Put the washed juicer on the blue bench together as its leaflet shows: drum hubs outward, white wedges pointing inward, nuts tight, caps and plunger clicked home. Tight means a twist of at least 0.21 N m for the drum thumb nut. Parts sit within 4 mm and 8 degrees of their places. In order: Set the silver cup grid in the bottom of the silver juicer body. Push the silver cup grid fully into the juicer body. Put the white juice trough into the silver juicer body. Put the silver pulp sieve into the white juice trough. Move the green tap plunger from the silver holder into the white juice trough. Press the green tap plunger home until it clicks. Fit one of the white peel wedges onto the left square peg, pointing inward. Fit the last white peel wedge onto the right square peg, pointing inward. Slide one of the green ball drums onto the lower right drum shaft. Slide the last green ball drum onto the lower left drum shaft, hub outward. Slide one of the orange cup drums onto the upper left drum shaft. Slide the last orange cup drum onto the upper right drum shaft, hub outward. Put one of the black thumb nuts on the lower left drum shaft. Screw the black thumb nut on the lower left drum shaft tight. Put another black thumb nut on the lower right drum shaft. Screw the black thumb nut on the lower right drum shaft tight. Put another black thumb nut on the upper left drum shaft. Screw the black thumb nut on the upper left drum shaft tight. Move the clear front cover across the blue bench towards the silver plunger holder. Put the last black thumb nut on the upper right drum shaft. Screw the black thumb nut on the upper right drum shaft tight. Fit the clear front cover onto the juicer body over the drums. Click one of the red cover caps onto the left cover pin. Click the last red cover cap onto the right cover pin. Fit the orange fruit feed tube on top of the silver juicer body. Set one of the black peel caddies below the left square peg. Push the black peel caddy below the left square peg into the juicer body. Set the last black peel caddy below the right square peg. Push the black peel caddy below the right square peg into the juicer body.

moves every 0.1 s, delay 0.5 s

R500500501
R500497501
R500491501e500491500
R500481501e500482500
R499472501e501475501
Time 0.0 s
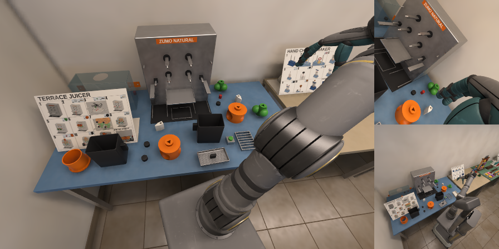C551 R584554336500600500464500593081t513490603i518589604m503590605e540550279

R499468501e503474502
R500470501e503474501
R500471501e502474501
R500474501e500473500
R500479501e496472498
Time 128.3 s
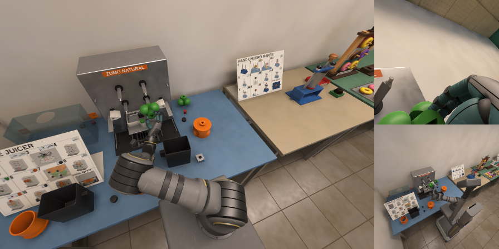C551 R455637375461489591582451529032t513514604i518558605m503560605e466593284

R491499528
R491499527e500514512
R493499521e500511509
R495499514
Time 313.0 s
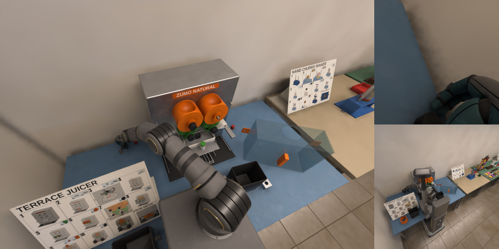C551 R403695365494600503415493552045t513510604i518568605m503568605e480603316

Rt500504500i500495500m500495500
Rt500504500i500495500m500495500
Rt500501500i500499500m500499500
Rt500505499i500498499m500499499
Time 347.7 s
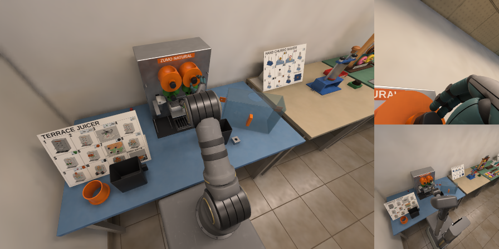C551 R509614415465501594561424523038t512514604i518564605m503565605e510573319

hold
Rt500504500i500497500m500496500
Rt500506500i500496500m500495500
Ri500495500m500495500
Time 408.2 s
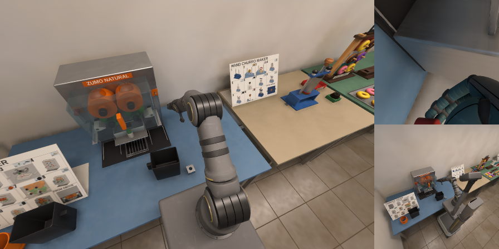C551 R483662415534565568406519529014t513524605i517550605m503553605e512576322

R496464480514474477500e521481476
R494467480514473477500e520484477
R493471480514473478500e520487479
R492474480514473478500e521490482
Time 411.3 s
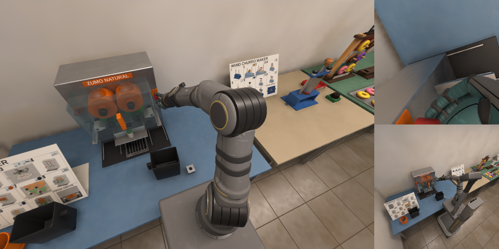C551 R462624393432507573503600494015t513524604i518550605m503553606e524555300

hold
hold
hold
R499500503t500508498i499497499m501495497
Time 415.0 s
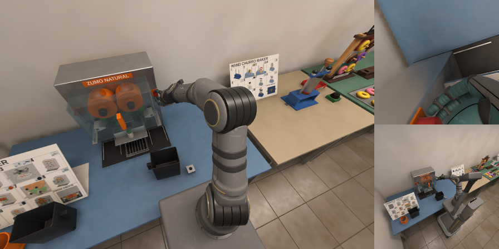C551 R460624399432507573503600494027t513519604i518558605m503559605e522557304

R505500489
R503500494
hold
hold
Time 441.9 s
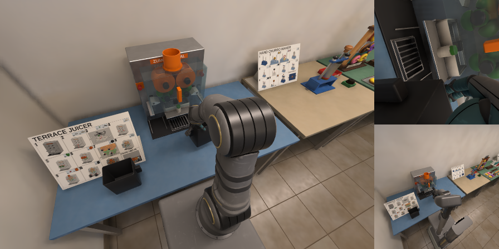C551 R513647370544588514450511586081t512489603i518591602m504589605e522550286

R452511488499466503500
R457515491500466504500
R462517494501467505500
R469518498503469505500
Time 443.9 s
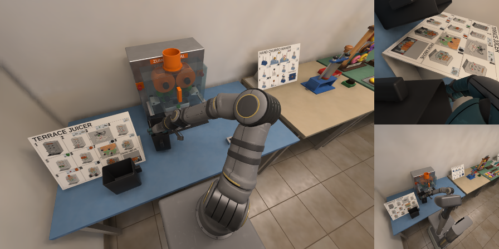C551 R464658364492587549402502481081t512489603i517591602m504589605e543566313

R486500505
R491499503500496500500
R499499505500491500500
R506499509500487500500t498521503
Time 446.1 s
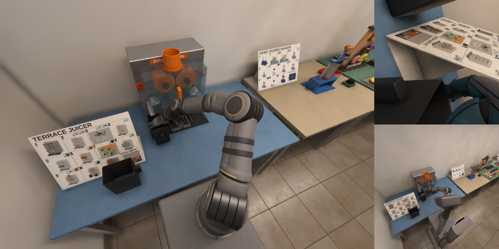C551 R460661379484587547407503464081t512489603i518591602m504588606e539577323

hold
hold
Rt499514503i500487503m499488501
Rt500505501i500496501m500496500
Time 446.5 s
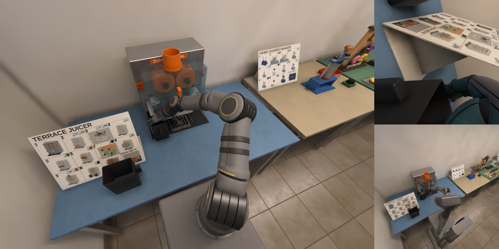C551 R458661385483587547407502463081t512489603i518591602m504589606e537580326

Rt500499500i500501500m500501500
Ri500502499m500501499
Rt500499500i500501499m500502499
Rt500501500i500502499m500503499
Rt500498499i500506496m500506497
Rt500496497i500507496
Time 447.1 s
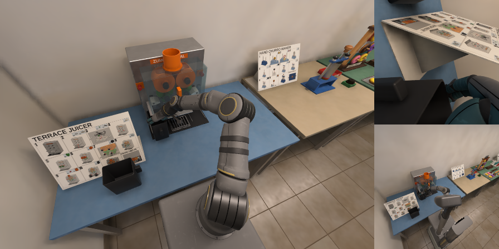C551 R458662386483587547407502463081t512488602i518591602m504589605e537581327

Ri500505497m499502498
Rt501499499i500501500
R501499501t501501501i500499502
Rt500502501i500497502
Ri500496502
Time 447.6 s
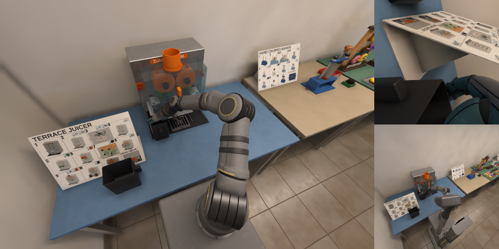C551 R458662386483587547407502463081t512484601i518596599m504594603e536581327

Ri500496502
hold
Ri500499501
hold
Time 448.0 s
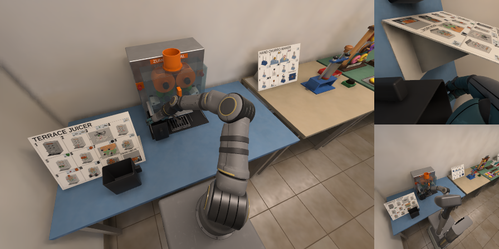C551 R458662386483587547407502463081t513482600i518599599m503595602e536581327

hold
R501500498
R505500488
R509500477
R514500466
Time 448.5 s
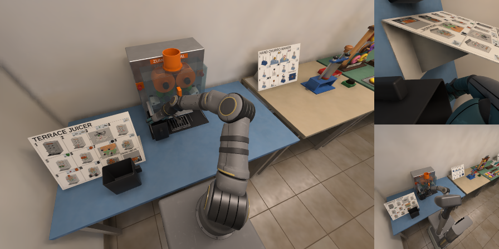C551 R458661386483587547407502463081t512483600i518595601m503595602e537581327

R518501463
R525501473
R529501489
R525501504
R517501513
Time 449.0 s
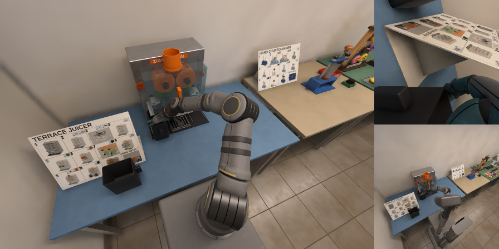C551 R460662382483586547407502463081t512483600i518595601m503595602e538579325

R507501519
R498500522
R493500524
R491500525
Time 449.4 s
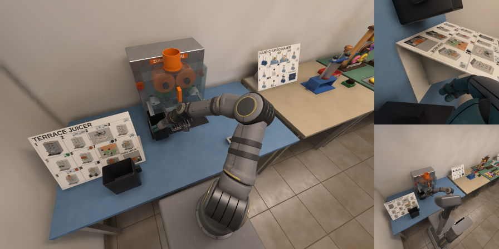C551 R468662374483586548407502463081t512483600i518595601m503595602e546576321

R491500525
R491500524
R493499520
R494499515m499500500
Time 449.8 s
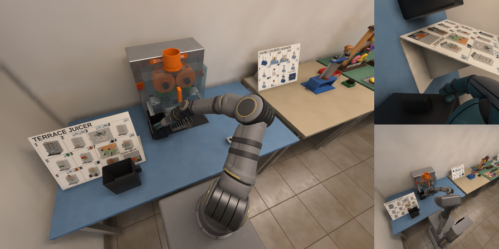C551 R470662380483587547407502463081t512483600i518595601m504595602e547578322

R497499509
Rm499501500
R502498496e499494497
R504497490
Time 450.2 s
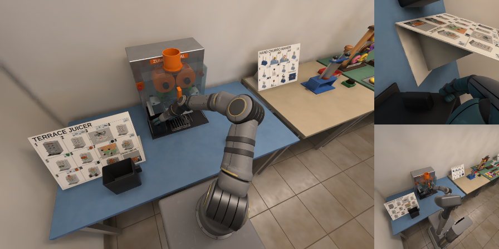C551 R467662388483587547407502463081t512483600i518595601m504595602e543581325

R504498489
hold
R502499497m501499500
hold
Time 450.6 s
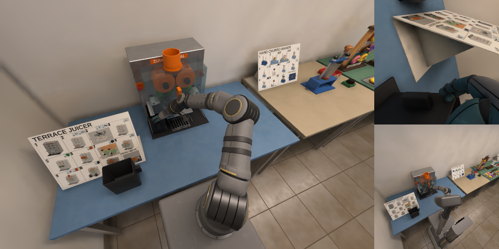C551 R466662391483587547407502463081t512483600i518595601m504596602e541583327

hold
R500500500
R499497490499494499500t499496498i500504497m500504498
R497492473499482499500
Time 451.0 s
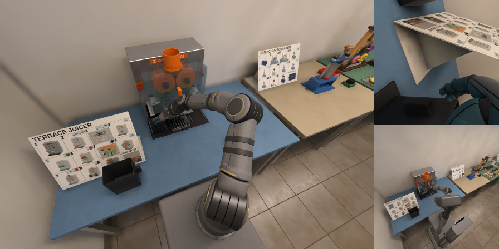C551 R467662388483586547407502463081t512483600i518595601m503596602e542581325

R492487456499471499500
R486485444499464500500t501499499
R479484437498461500500
R475485434498460500500
R472486433498460499500
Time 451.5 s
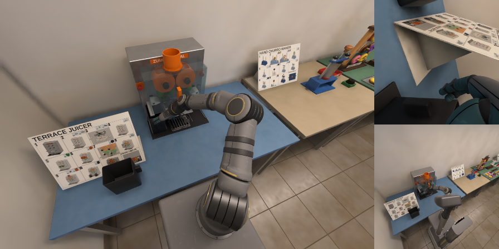C551 R467661387483587547408502462081t512482600i518596600m504596601e542580325

R470486434498460499500
R468487435498460499500
R468489436498460500500
R467491438498460500500
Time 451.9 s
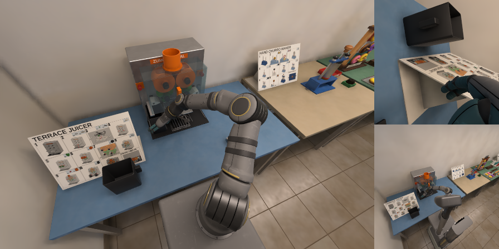C551 R462657370468587537427502432081t512480598i518599598m504599600e544578323

R467493440498460500500
R468498446498460499500
R470504453498460499500
R476507466498467499500
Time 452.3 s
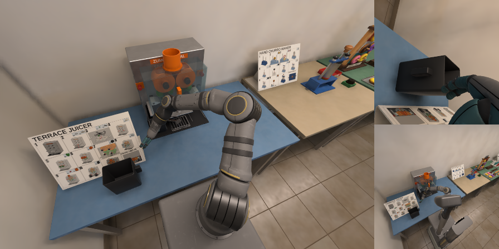C551 R452652348456588519464502407081t513480598i518599598m504600600e538577324

R486506480499479500500
hold
hold
hold
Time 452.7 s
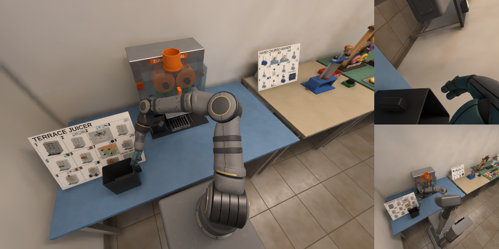C551 R441650327453588496509500400081t513480598i518599598m504600600e526580327

hold
R495510497500499500500
R490521495
R487528493
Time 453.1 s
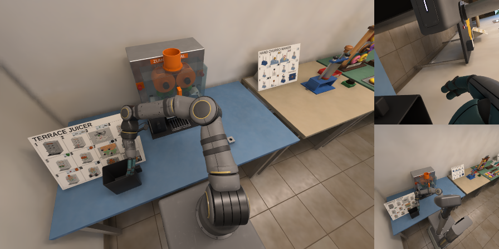C551 R436652318457588481537498407081t513480598i518599598m504600600e515586329

R487527494
R490522495
R492516496
R496510498
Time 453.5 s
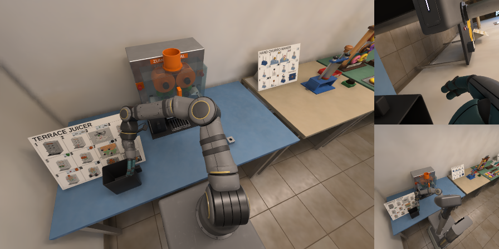C551 R435654318457588481538498408081t513480598i518599598m504600600e514586329

hold
hold
hold
hold
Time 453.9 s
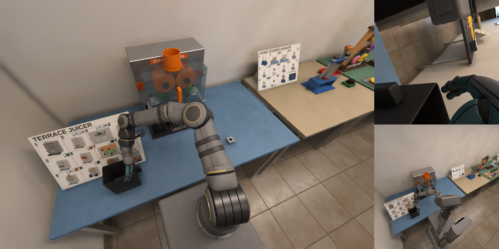C551 R431662315457588480539498408081t513480598i518599598m504600600e509591330

Rt500504502i500496502m500494503
hold
Rt500504502i500497502m500495503
Ri500498502m500496503
Ri500498502m500496503
Rt500501501i500496503m500495502
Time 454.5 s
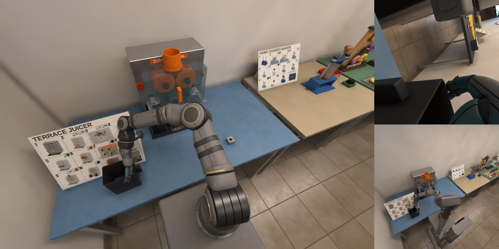C551 R430664315457588481539498408081t513480598i518599598m504600600e508593330

Rt500502502i500497502m500494501
Rt500503502i500499500m500494500
Rt500499499i500499500
Rt501510504i500491504m499500500
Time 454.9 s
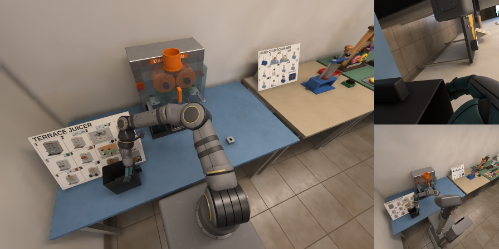C551 R430664315457588481539498408081t513484600i518595600m504593604e508593330

Rt501513504i500490504
Ri500492503m500499500
R500500500t502513504
R500499500500499500500i500491503
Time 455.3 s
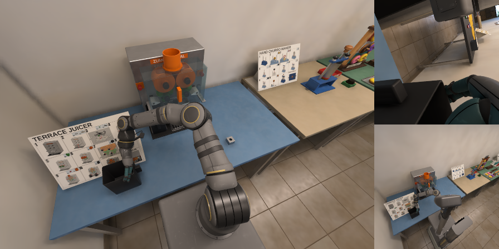C551 R430664315457588480539498408081t512482600i518596601m504587605e508593330

R500494500t501512504i500490504
R500486500t500513504i500489504m500498501
R500483500t500515504
R501487500
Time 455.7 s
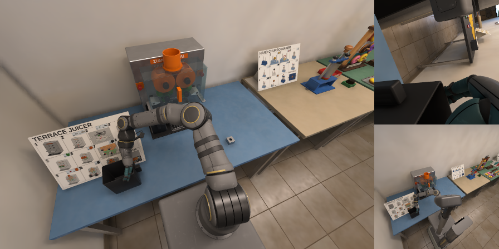C551 R430664315457588481539499408081t512485601i517593602m503587605e508593330

R501492500
Rt499516504i500489504m499496500
hold
Rt499518504i500487504m500495500
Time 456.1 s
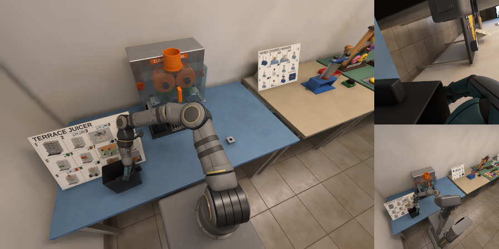C551 R430661315457588480539499408081t513484601i518592603m504586606e508592330

R501498500
R504491500t499520504i499486504m500494500
R508484501
R517477504500501500500t499521504i499485505m499492501
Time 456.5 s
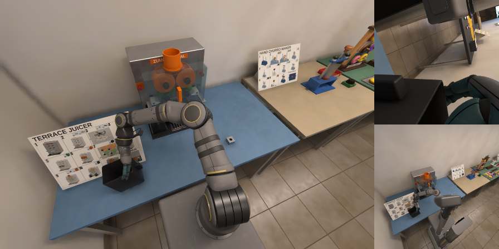C551 R430659315458588480539499408081t513486602i518593603m503587606e508590329

R528474509500502500500
R541474514500507501500t499522504i500482505m500490501
R552476520500512502500t499524504i500481505
R562481526500518502500
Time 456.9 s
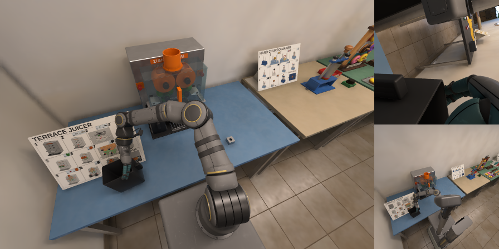C551 R430658315458588480539498408081t513487602i518592603m504587605e509590329

R568485530500521502500t499527504i499481505m500489501
R571489534500523502500
R571493536500523502500t500529504i499480505m499488501
R571496538500523502500
